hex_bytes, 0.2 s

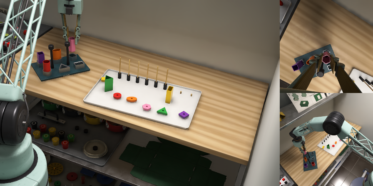R -298 1002 1892, 0 100 0, 100 0 -1, 33. Base. Camera 1987, 4 57 82, 100 -7 0

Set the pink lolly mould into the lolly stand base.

7FE7FF86C800800800FFF800800800
